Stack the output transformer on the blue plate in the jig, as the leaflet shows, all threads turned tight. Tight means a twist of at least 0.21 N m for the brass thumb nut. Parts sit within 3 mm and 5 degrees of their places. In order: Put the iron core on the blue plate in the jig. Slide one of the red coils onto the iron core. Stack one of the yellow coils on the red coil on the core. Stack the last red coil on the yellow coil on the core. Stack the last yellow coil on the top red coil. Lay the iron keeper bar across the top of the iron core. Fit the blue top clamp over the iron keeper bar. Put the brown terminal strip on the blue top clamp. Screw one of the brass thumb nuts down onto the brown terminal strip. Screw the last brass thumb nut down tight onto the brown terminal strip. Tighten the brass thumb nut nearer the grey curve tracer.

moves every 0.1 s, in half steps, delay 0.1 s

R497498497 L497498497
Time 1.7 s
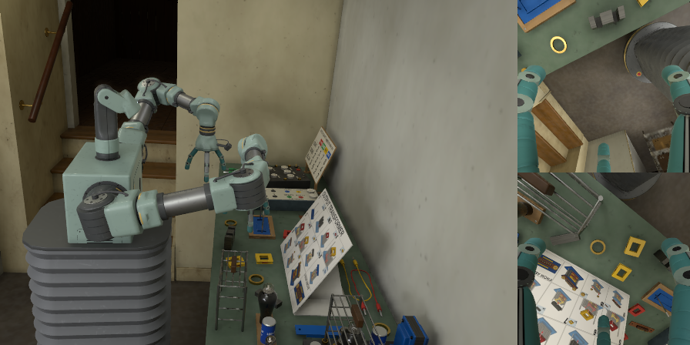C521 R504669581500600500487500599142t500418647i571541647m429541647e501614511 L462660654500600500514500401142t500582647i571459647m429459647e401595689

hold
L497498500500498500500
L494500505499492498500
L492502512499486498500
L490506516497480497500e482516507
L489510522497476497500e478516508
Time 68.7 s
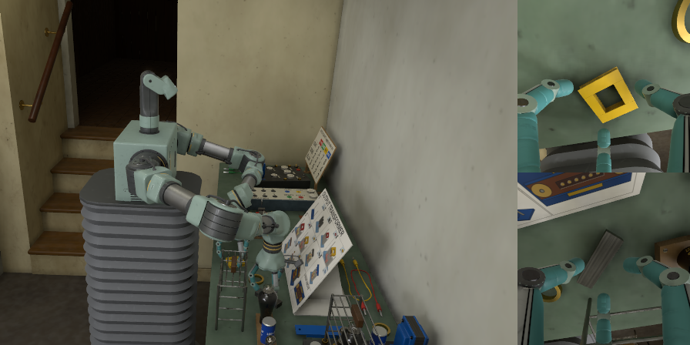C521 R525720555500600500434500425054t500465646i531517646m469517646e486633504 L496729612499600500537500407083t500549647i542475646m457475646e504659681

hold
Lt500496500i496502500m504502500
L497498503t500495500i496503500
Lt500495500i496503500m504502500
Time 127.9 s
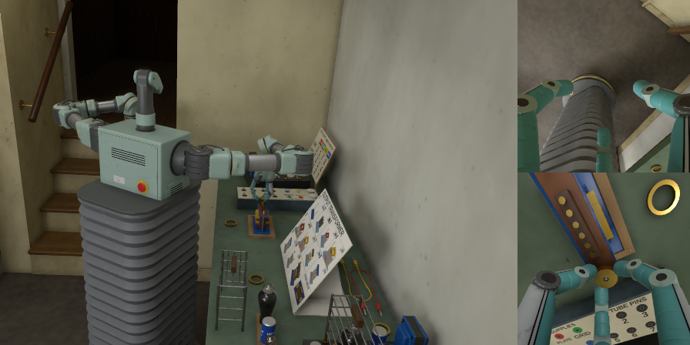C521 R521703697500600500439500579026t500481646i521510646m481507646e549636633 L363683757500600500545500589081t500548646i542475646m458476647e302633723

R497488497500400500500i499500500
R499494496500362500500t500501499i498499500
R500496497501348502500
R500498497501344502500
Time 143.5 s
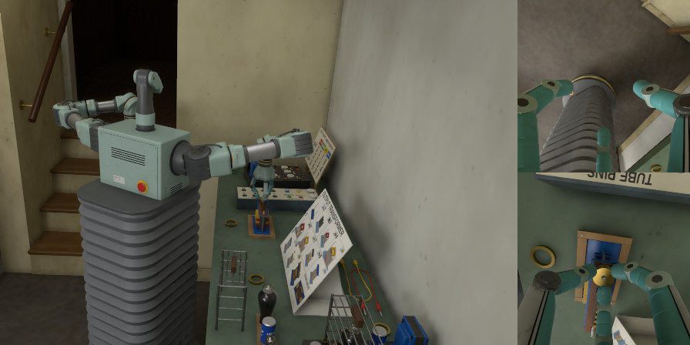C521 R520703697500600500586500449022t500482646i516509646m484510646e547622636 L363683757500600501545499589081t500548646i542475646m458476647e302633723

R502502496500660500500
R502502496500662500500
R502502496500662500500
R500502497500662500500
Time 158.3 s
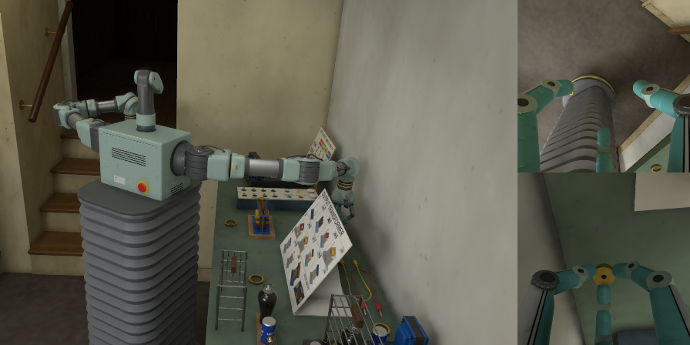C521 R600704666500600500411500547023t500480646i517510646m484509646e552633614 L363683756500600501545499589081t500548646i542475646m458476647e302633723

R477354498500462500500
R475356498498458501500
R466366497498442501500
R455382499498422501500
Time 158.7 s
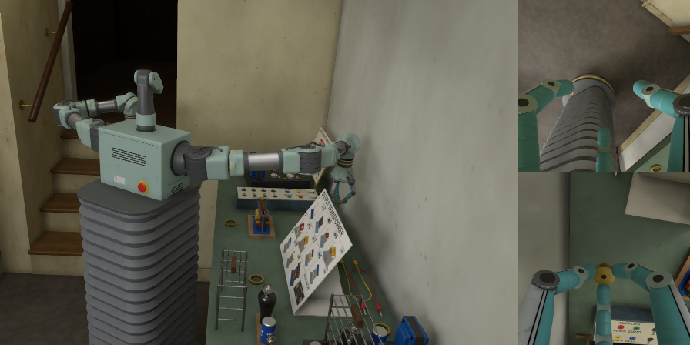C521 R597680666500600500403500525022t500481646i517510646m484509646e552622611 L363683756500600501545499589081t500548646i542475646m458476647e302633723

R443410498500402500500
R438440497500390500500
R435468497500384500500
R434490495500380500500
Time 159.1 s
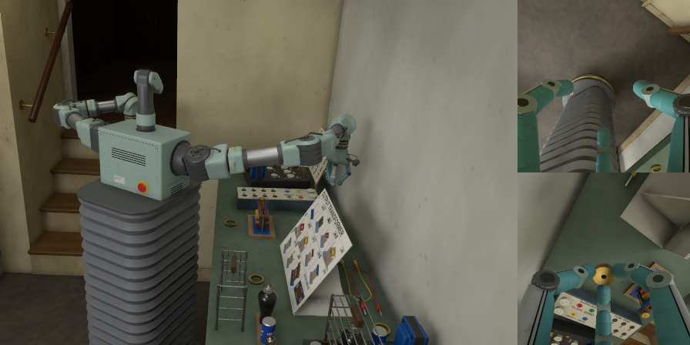C521 R588666666500600500404500471022t500481646i517510646m484509646e551616606 L363683756500600501545499589081t500548646i542475646m458476647e302633723

R432506497498380501500
R433518498498380501500
R433526498500380500500
R433528498501380502500
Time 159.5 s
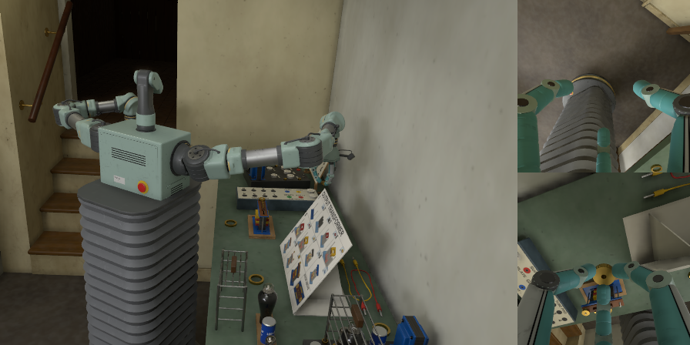C521 R578666666500600500437500422022t500481646i517510646m484509646e551617602 L363683756500600501545499589081t500548646i542475646m458476647e302633723

R434530495501380502500
R434530495501380502500
R434530495500380500500e499502490
R433530498500380500500
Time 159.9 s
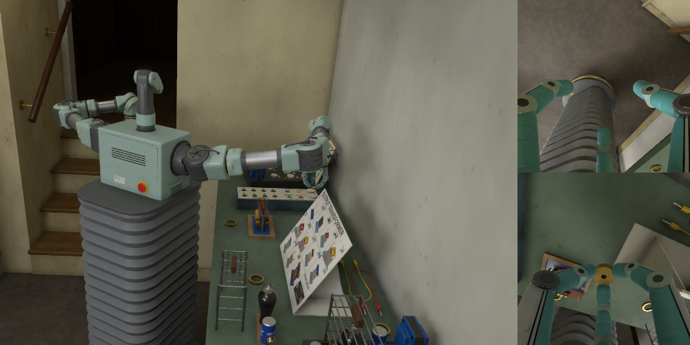C521 R566672666500600500510500400022t500481646i517510646m484509646e551619597 L363683756500600501545499589081t500548646i542475646m458476647e302633723

R433528498500382500500
R433530498498382501500
R435530497498382501500
R435530497500380500500
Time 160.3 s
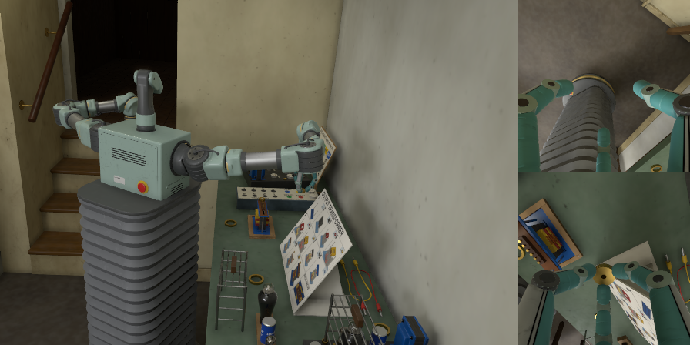C521 R555678666500600499570499429022t500481646i517510646m484509646e551620596 L363683756500600501545499589081t500548646i542475646m458476647e302633723

R435530497501380502500
R434530495501380502500
R434530495500380503500e500494513
R434530495498380501500
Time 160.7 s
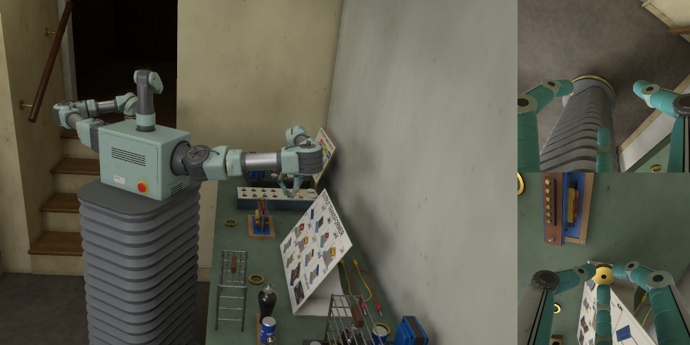C521 R545683666500600500599500490022t500481646i517510646m484509646e551621596 L363683756500600501545499589081t500548646i542475646m458476647e302633723

R435530497500380500500
R433530498500380500500
R433530498501382502500
R435530497501384502500
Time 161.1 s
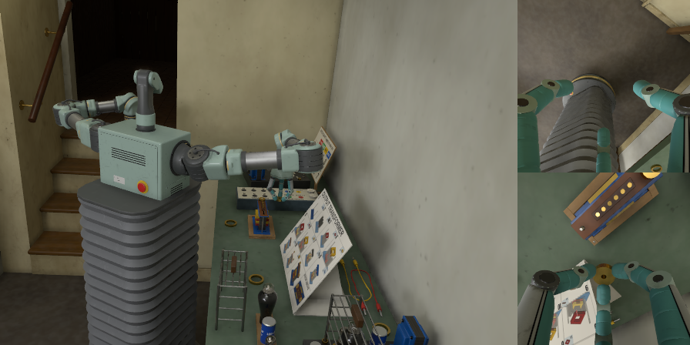C521 R534689666501600500583500556022t500481646i517510646m484509646e551620599 L363683756500600501545499589081t500548646i542475646m458476647e302633723

R442528496501394502500
R451526497500408500500
R463522497500432500500i491493495
R475516498500452500500
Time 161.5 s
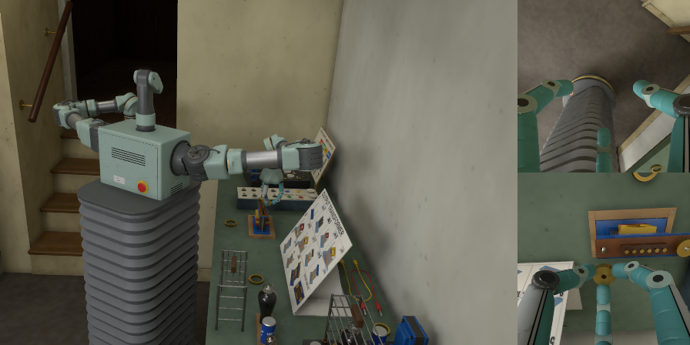C521 R525694666501600500538500593022t500481646i517510646m484509646e551620603 L363683756500600501545499589081t500548646i542475646m458476647e302633723

hold
R493502498500488500500
hold
Rt500504499i494498498m505497498
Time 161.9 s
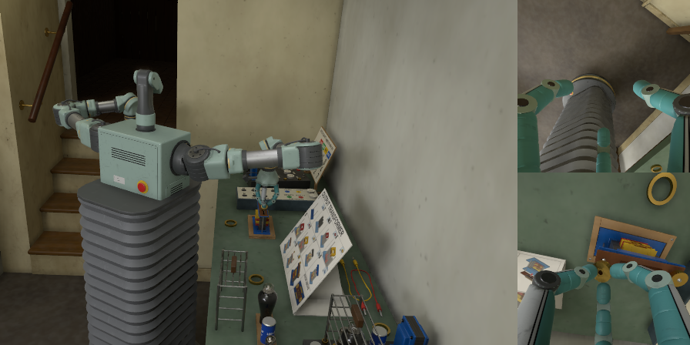C521 R522695666501600500523500597007t500487644i511505642m491505643e551620604 L363683757500600501545499589081t500548646i542475646m458476647e302633723

hold
Rt500498503i503504505m496502505
Rt500498503i503503505m496502505
Rt500500503i502502504m498501504
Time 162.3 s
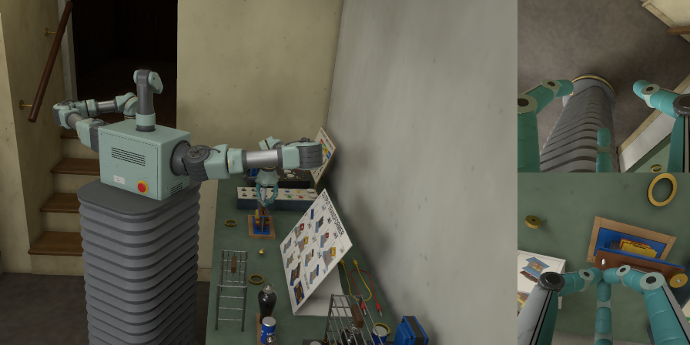C521 R522696666501600500522500597004t500489644i509504643m493504643e551620604 L363683756500600501545499589081t500548646i542475646m458476647e302633723

Rt500503501i498499501m502499501
Rt500504500i496498500m504498500
Rt500505500i496497500m505497500
Rt500505500i496497500m505497500
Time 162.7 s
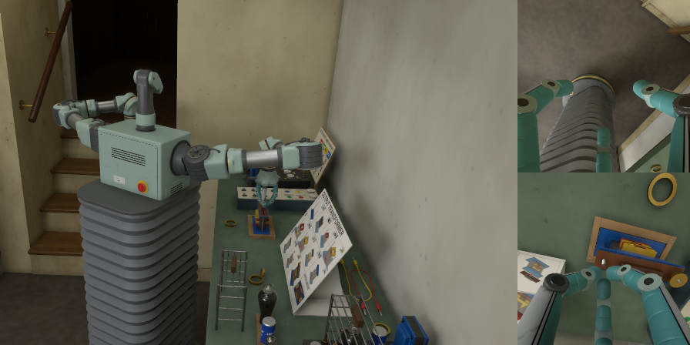C521 R522696666501600500523500597005t500490647i509506647m492505647e551620604 L363683756500600501545499589081t500548646i542475646m458476647e302633723

Rt500505500i496497500
Rt500503498i496498498m505497497
Rt500505497i493496496m507496496
Rt500506497
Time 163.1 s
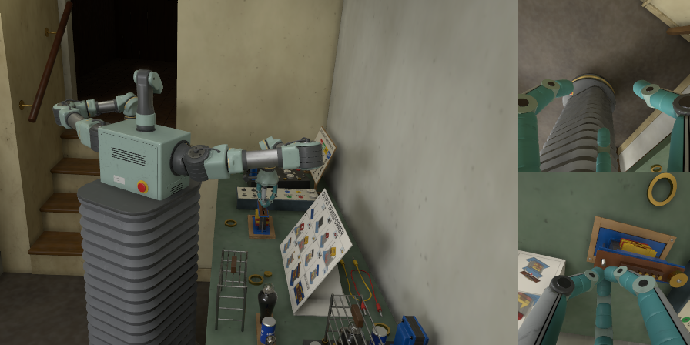C521 R522695666501600500523500597000t500493648i507504648m494504648e551620604 L363683756500600501545499589081t500548646i542475646m458476647e302633723

hold
Rt500504498i495498497m505497497
Rt500494500i503502499m497502499
Rt500484500i513508500m486508500
Rt500482500i517510500m482510500
Rt500485500m485508500
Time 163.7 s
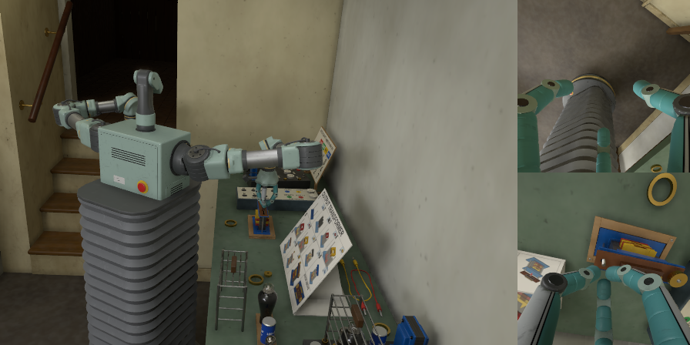C521 R522695666501600500523500597015t500483647i513508647m488507647e551620604 L363683756500600501545499589081t500548646i542475646m458476647e302633723

hold
hold
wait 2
R499494498
R499492498
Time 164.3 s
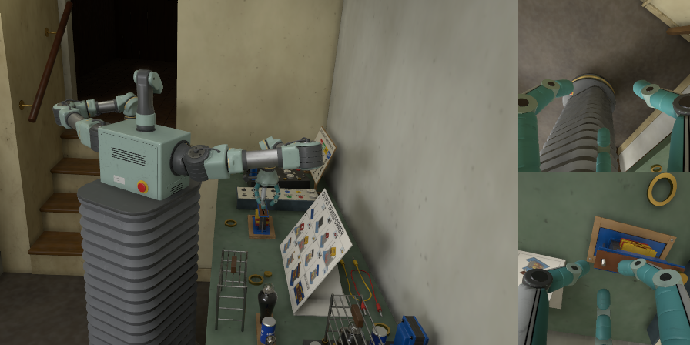C521 R522695666501600500523500597040t500472647i524514647m476514647e551620604 L363683756500600501545499589081t500548646i542475646m458476647e302633723

hold
hold
hold
hold
hold
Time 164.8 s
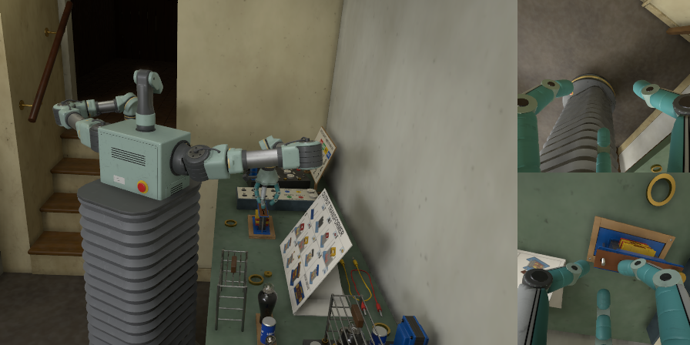C521 R522695666501600500523500597040t500472647i524514647m476514647e551619604 L363683756500600501545499589081t500548646i542475646m458476647e302633723

R500498497
R502498496
hold
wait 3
B499501493
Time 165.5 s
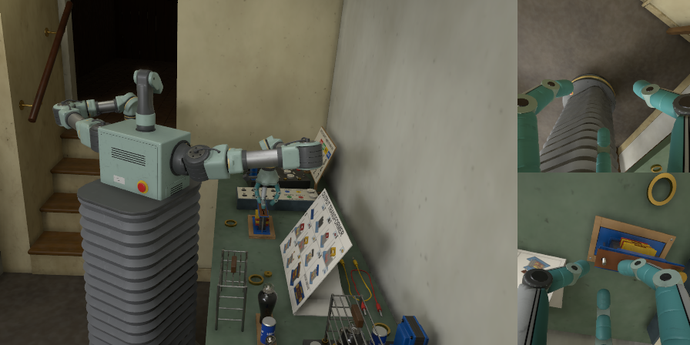C521 R523695666501600500523500597040t500472647i524514647m476514647e551620603 L363683756500600501545499589081t500548646i542475646m458476647e302633723

B498503481
B496505465
B494507451
B493508439
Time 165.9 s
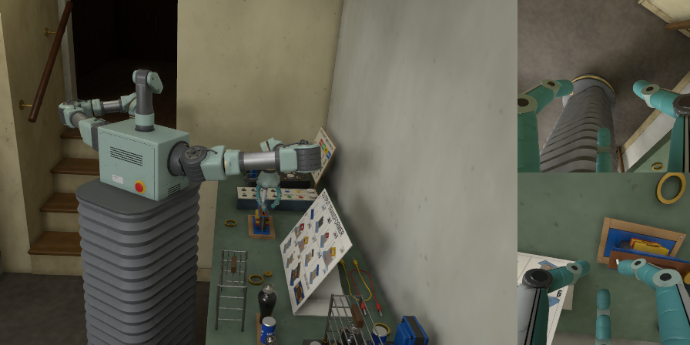C521 R524695656500600500531500595040t500472647i524514647m476514647e547620591 L373683760500600500552500585081t500548646i542475646m458476647e308633731

B492510430
B492511424
B491511421
B491511422
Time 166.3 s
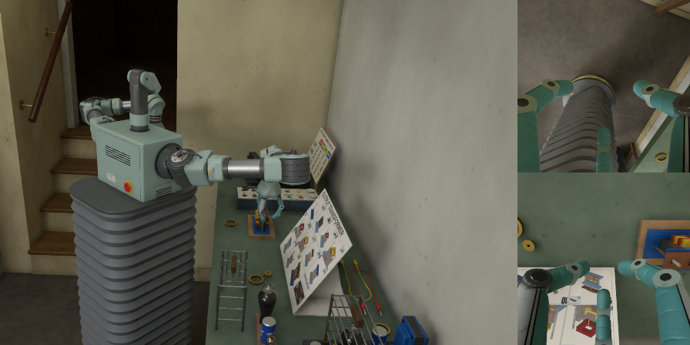C521 R523695630500600500550500587040t500472647i524514647m476514647e532620562 L396683763500600501569499573081t500548646i542475646m458476647e327633748

B492510426
B493509434
B494508444
B495506457
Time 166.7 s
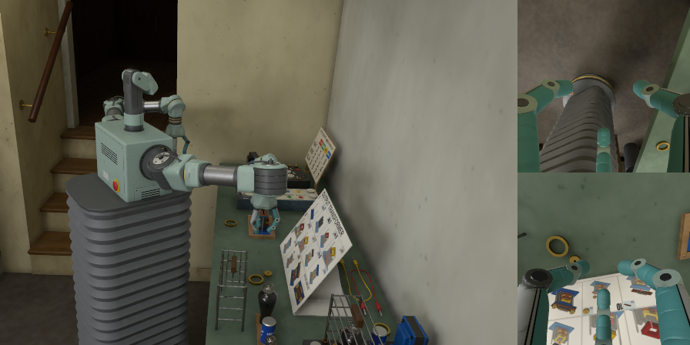C521 R517695608500600500565500576040t500472647i524514647m476514647e514620539 L418683762500600500581500559081t500548646i542475646m458476647e348633760

B497504472
B498501488
hold
hold
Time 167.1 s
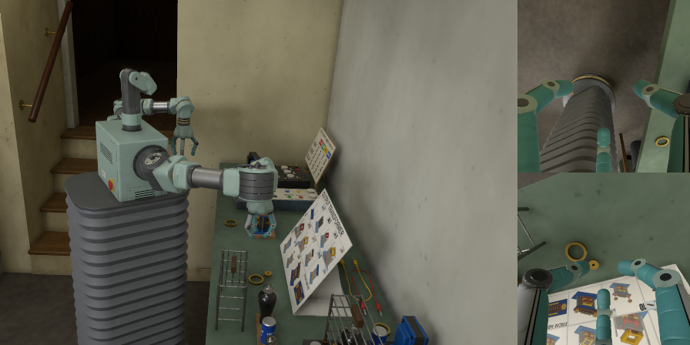C521 R515695602501600500569500573040t500472647i524514647m476514647e508620533 L424683761500600500584500554081t500548646i542475646m458476647e354633763

hold
hold
hold
R502506496500510500500
R506516492500522500500
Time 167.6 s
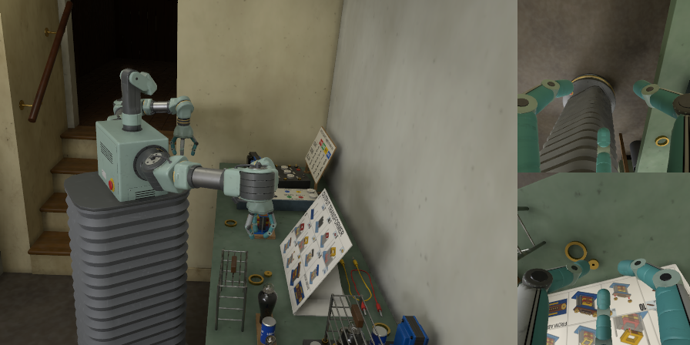C521 R515695602500600500569500573040t500472647i524514647m476514647e508620533 L424683761500600500584499554081t500548646i542475646m458476647e353633763

R514530486500538500500
R519538482500550500500
R525546480502560499500
R525548480502564499500
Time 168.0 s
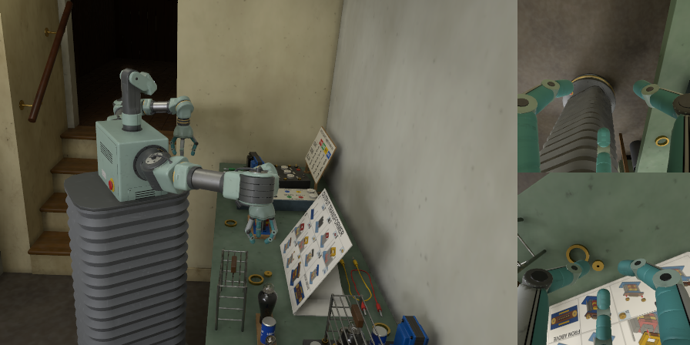C521 R518701599500600500585500553040t500472647i524514647m476514647e508623532 L424683761500600500584499554081t500548646i542475646m458476647e353633763

R526550478502564499500
R525548480500564500500
R523550478500564500500
R523550478500564500500
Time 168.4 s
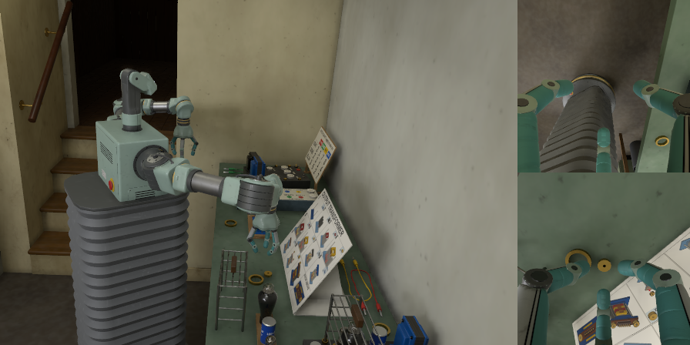C521 R522708597500600500597500523040t500472647i524514647m476514647e508627531 L423683761500600500584499554081t500548646i542475646m458476647e353633763

R523552478500562500500
R522550479500558500500
R517544483500546500500
R511536488502532499500
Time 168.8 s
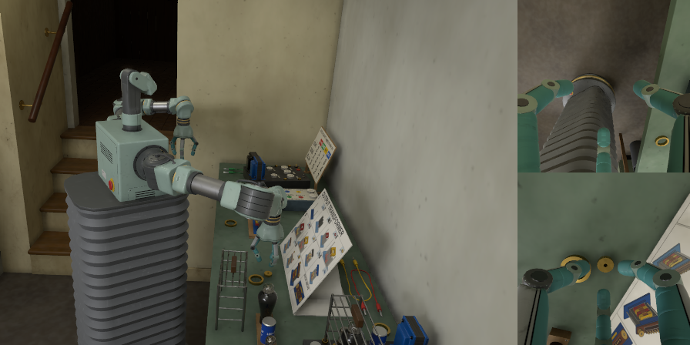C521 R526718593500600500599500484040t500472647i524514647m476514647e508633530 L424683761500600500584499554081t500548646i542475646m458476647e353633763

R505522493502518499500
hold
hold
hold
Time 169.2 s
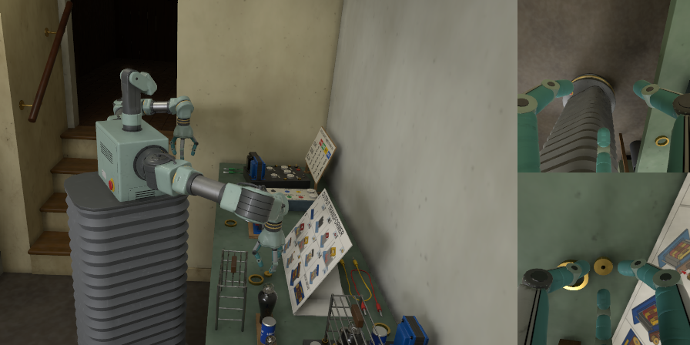C521 R527721592500600500597500476040t500472647i524514647m476514647e508634530 L424683761500600500584499554081t500548646i542475646m458476647e353633763

R498514501
R498530501
R497542500e514512520
R499542498e513508518
R499528498e509504514
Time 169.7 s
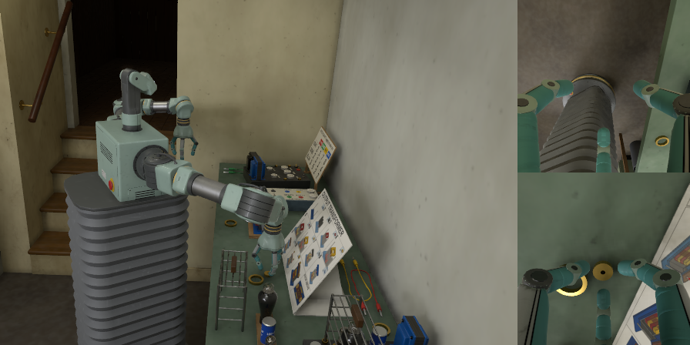C521 R527726592500600500597500477040t500472647i524514647m476514647e509635532 L424683761500600500584499554081t500548646i542475646m458476647e353633763

hold
hold
Rt500505500i496497500m504498500
Rt500506500i495497500m505497500
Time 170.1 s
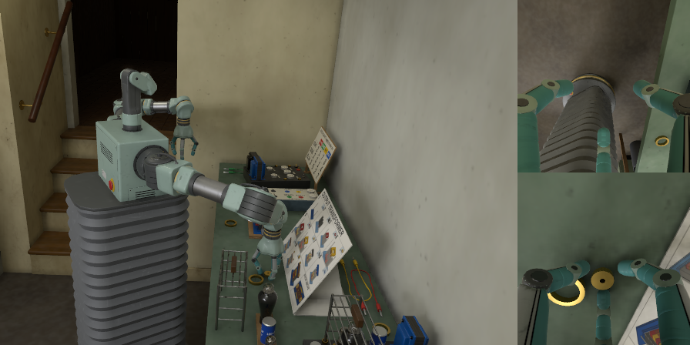C521 R527729592500600500597500477040t500472647i524514647m476514647e510636533 L424683761500600500584499554081t500548646i542475646m458476647e353633763

Rt500506500
Rt500506500i495497500m505497500
Rt500506500i495497500m505497500
Rt500504500i495497500m505497500
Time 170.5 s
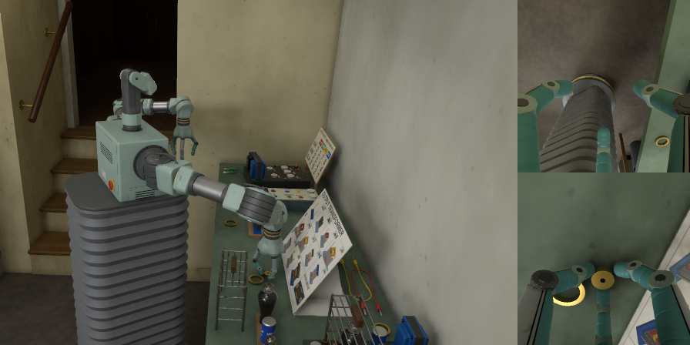C521 R527729592500600500597500477027t500480647i519511647m481511647e510636533 L424683761500600500584499554081t500548646i542475646m458476647e353633763

Rt500500499i497498499m500500499
Rt500505497i495497497m506497497
Rt500509496i491495495m510494495
Rt500510496i491495495m512493495
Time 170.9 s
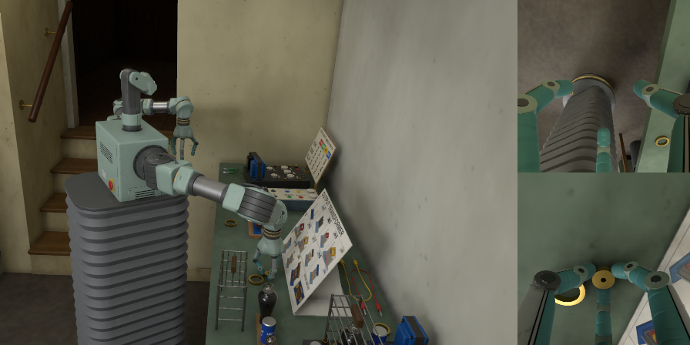C521 R527729592500600500597500477024t500481647i517509647m482510647e510636533 L424683761500600500584499554081t500548646i542475646m458476647e353633763

Rt500508497i493496496m509494496
hold
hold
R498478504500498500500i492495497m509494496
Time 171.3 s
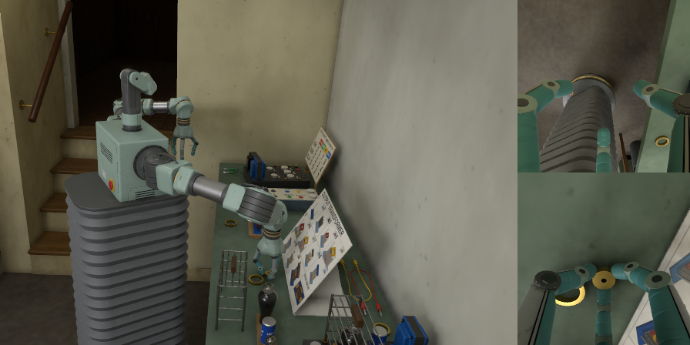C521 R527729592500600500597500477023t500482647i517510646m482510647e510636533 L424683761500600500584499554081t500548646i542475646m458476647e353633763

R497460513500494500500
R495442541500482500500
R491438567500472500500i491495496m510493495
R490440597500460500500
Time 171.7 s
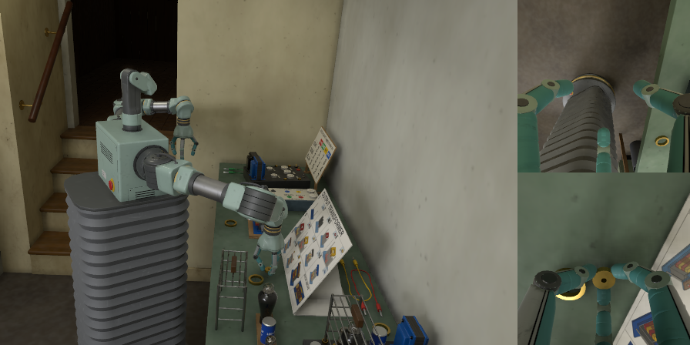C521 R527724594500600500598500480023t500482647i517509647m483510647e510634533 L424683761500600500584499554081t500548646i542475646m458476647e353633763

R490442613500454500500t500508497
R489444624500450500500i490495495
R489446624500448500500
R487446625500448500500
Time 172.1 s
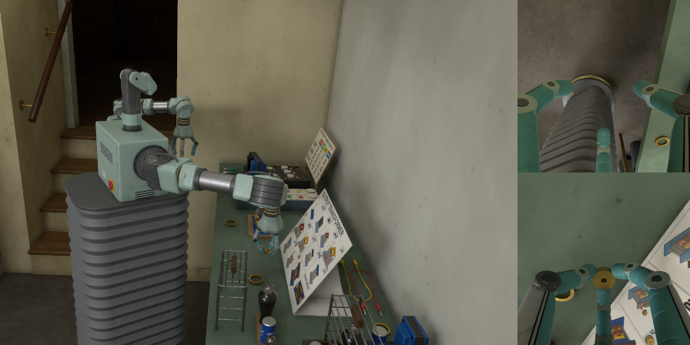C521 R526714614500600500600500508022t500482647i516510646m482510647e518627552 L424683761500600500584500554081t500548646i542475646m458476647e353633763

R487446622500448500500t500509496m511493494
R487446625502448499500
R487446625502448499500i490494495
R489446624502450499500
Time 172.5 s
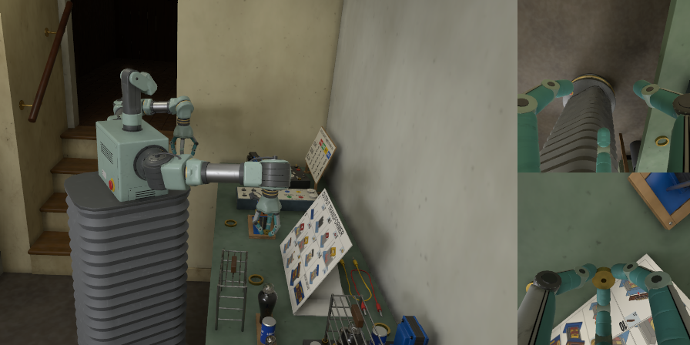C521 R524706635500600500593500537022t500482647i516510646m483510646e522621571 L423683761500600500584499554081t500548646i542475646m458476647e353633763

R490446623500450500500t500510496m512493494
R489456615500452500500
R489466605501456502500
R490482581503466500500
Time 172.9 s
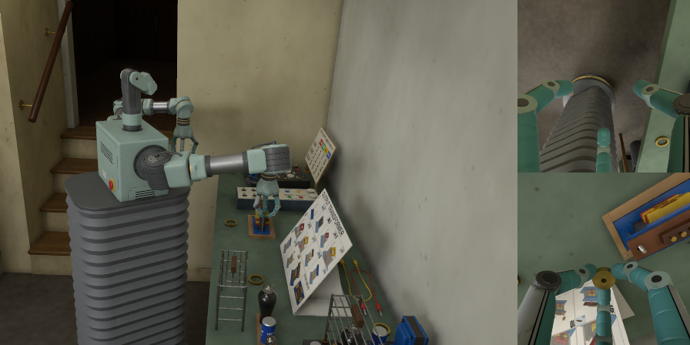C521 R523698656500600500579500562022t500482647i516509646m483510646e522617591 L423683761500600500584499554081t500548646i542475646m458476647e353633763

R493494558503474500500
R497500531
hold
hold
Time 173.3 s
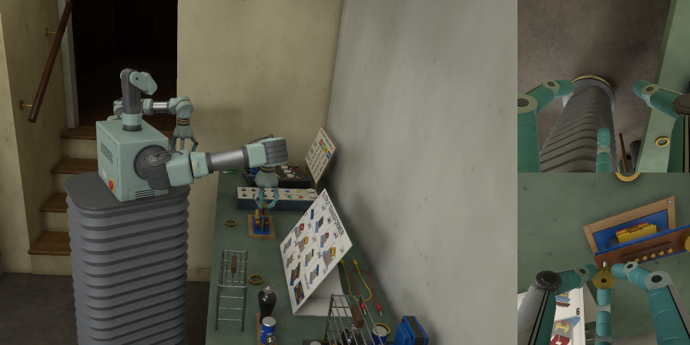C521 R522697666500600500569500572022t500482647i516509646m483510646e521617597 L423683761500600500584499554081t500548646i542475646m458476647e353633763

hold
Ri489494495m511492495
hold
hold
